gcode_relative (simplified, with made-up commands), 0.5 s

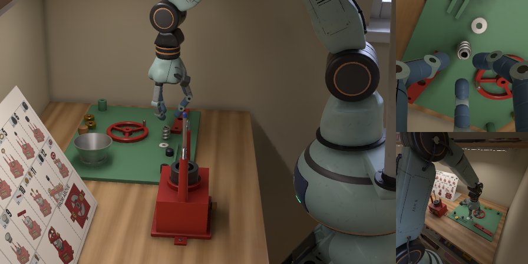R 399 -84 87, -1 0 -100, 100 3 -1, 31, tips 0 -25 146, 20 11 146, -20 11 146. Base. Camera 312 1267 692, 0 -90 -44, -100 -3 4

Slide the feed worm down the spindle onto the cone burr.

G91 G1 X2.1 Y1.8 Z-18.3 A0.0 B0.0 C0.0 S37.0
